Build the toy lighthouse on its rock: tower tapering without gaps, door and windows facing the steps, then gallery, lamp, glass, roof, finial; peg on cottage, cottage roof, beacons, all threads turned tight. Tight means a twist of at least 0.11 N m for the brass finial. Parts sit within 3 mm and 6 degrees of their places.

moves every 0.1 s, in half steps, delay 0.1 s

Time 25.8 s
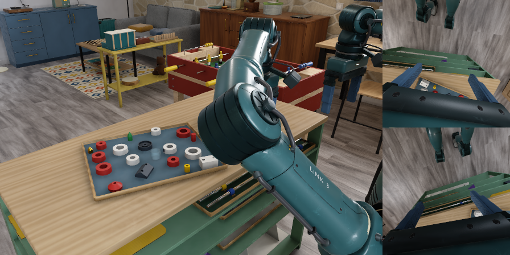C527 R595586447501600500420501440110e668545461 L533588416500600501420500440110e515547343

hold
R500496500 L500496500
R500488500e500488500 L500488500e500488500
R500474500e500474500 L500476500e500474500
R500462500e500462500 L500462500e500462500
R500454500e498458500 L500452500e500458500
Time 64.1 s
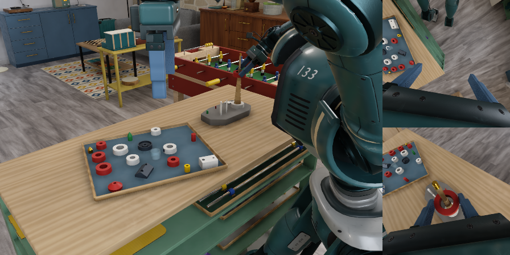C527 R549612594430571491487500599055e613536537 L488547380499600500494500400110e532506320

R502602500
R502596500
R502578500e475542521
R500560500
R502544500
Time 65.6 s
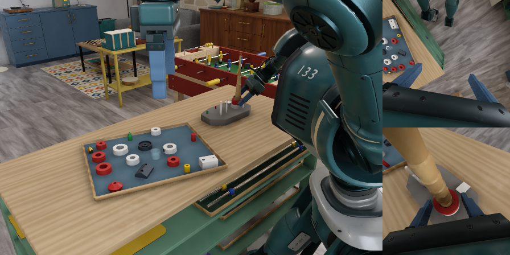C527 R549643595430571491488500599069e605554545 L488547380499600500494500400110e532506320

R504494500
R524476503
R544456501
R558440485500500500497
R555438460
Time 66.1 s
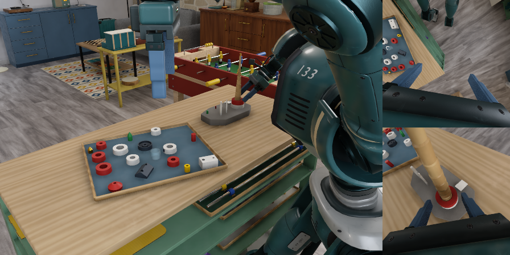C527 R555636595430571491488500599069e609551543 L488547380499600500494500400110e532506320

R533454427500502500500
R504472402500504500500
R475484392500504502500
R454488398500504502500
R434494410498504500500
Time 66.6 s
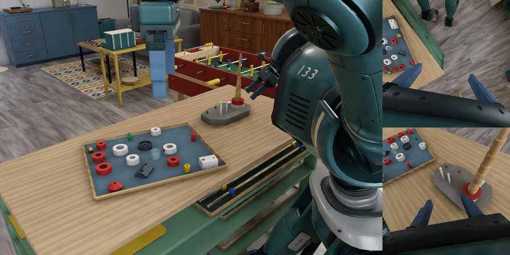C527 R557627573429571494491499600066e623536531 L488547380499600500494500400110e532506320

R419498422498504500500
R407502432
R402504440500504500500
R400506448500504500500
R397506451500504500500
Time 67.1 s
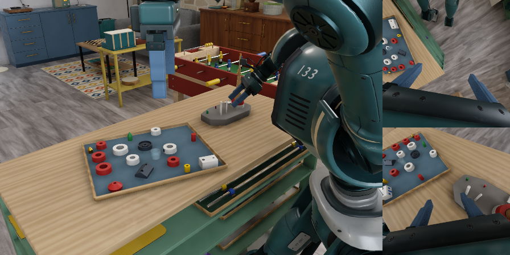C527 R535628554430571496495500600066e620533531 L488547380499600500494500400110e532506320

R397506453500504502500
R397506453
R397506453500504500500
R397506451
R397506451500504500500e413530534
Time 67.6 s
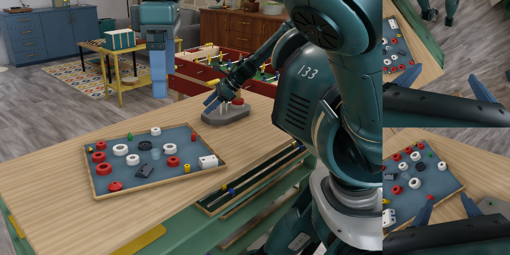C527 R508629542430571498498500600066e603536542 L488547380499600500494500400110e532506320

R397506453e418544530
R395506453502504500500e422558527
R395506453502504500500
R395506451500504502500
R397504453500504502500
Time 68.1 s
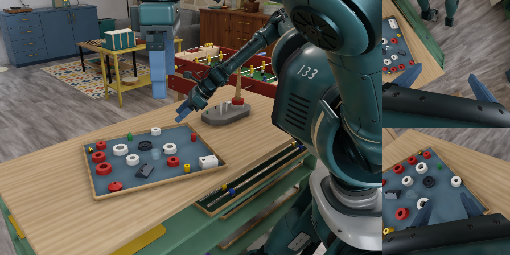C527 R481631529430571501502500600066e581549550 L488547380499600500494500400110e532506320

R397504453500504502500
R395502453500504502500
R395506453502504500500
R395508453502504500500
R399518450502504502500
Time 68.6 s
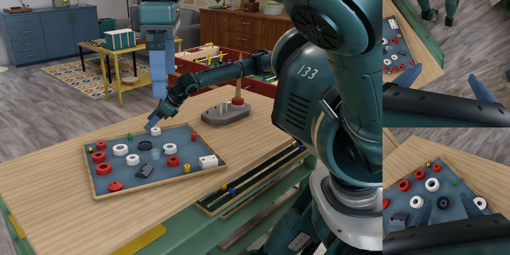C527 R454633517430571503505500600066e565585546 L488547380499600500494500400110e532506320

R407530451502504502500
R426534459502504502500
R447530471
R473518487
hold
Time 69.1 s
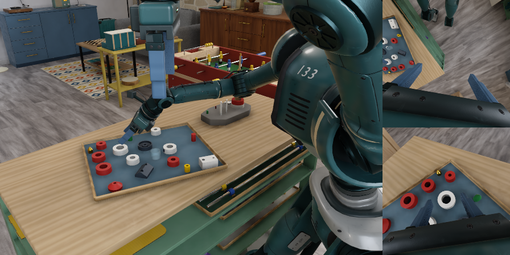C527 R435641506430571505508500600066e545601531 L488547380499600500494500400110e532506320

R498498500
hold
R498504500
R486524500
R476546501
R478554501
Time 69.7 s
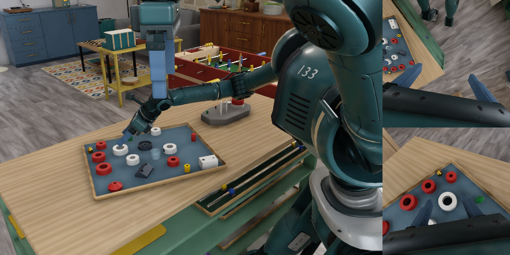C527 R434643506429571506508500600066e543602530 L488547380499600500494500400110e532506320

R490548501
R500530500
hold
hold
R498498500500500500460
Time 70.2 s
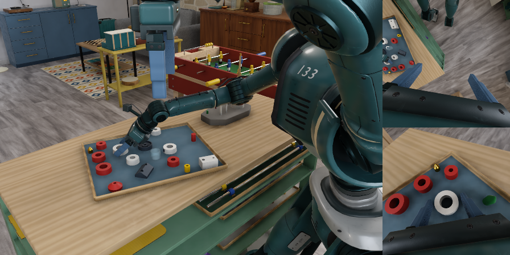C527 R431652506429571506508500600066e541605526 L488547380499600500494500400110e532506320

R500500500500500500460
R500500500500500500460
R500500500500500500460
R500500500500500500490
R500500500500500500490
R500500500500500500490
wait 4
R500470500
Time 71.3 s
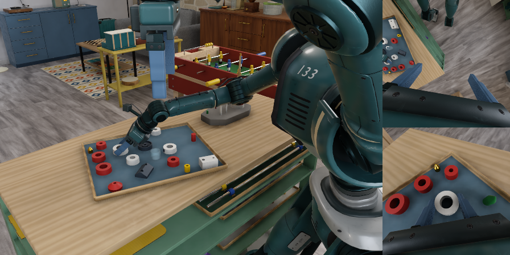C527 R431652506429571506508500600052e541605526 L488547380499600500494500400110e532506320

R500438500
R500408502
R504400502500502500500
R518398514500508500500
R537408529500516500500
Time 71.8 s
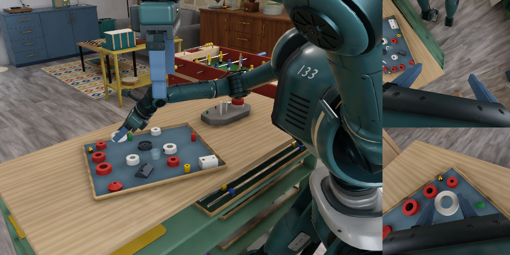C527 R431636506429570506508500600052e541599530 L488547380499600500494500400110e532506320

R559426549500526500500
R573446561500532500500
R583458566500536500500
R585460567500536500500
R584460569500536500500
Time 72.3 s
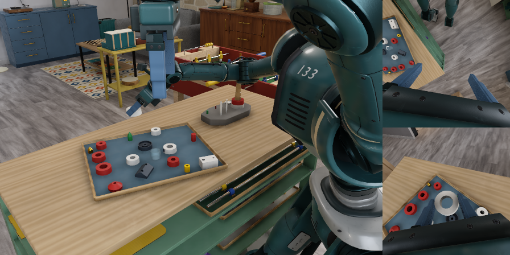C527 R447617518432570522530500595052e551590540 L488547380499600500494500400110e532506320

R586462569500536498500
R587462567500536498500
R587462567500536500500
R586460569500536500500
R589460567500536500500
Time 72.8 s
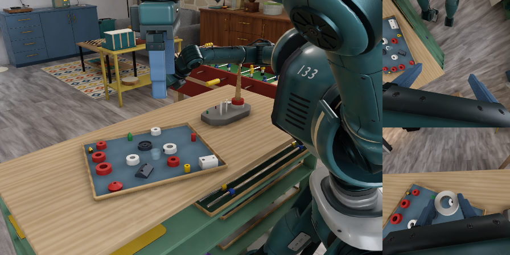C527 R469607536442570542559500581052e566575549 L488547380499600500494500400110e532506320

R589460567500536498500
R589462565500536498500
R589462565500536500500
R589460565500536500500
R589460565500536500500
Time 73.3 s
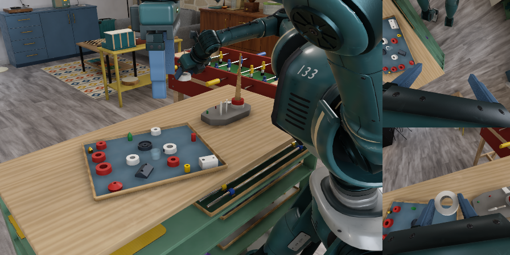C527 R492597553458570557581500559052e584547549 L488547380499600500494500400110e532506320

R589460563500536498500
R587460563500536498500
R589460565500536500500
R591464563500536500500
R591468563500536500500e544476469
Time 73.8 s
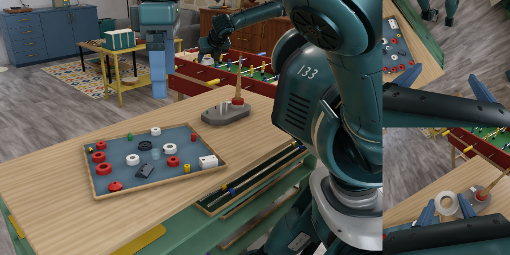C527 R515586570479571567595500530052e599529540 L488547380499600500494500400110e532506320

R591474563500538500500
R593484564500538498500
R595492564500536498500
R589500561500534500500
R574504551502528500500
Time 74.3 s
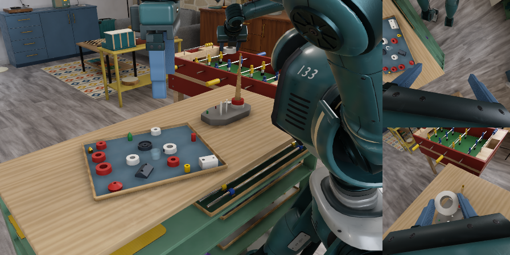C527 R539581587502571570600500497052e609523533 L488547380499600500494500400110e532506320

R556504537500520500500
R530502520500512498500
hold
hold
hold
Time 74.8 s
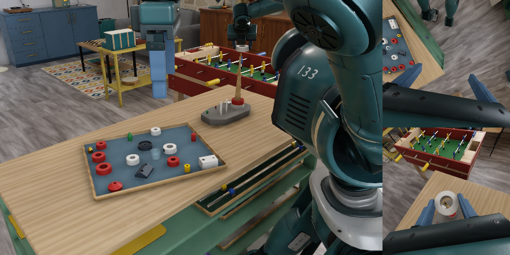C527 R551582595514571569598500481052e611522531 L488547380499600500494500400110e532506320

R500500500
hold
R498500504
R493500509
R491520509
R495554505
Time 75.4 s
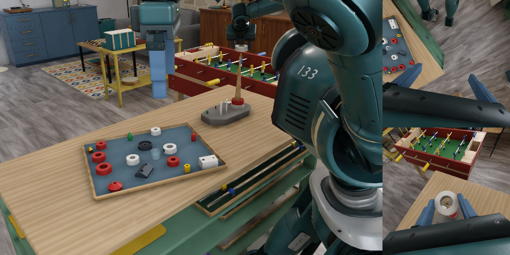C527 R550582596513571569598500481052e610522532 L488547380499600500494500400110e532506320

R498588502
R500606500
R500614500e476538531
R500616500500500502500e474544533
R500614500
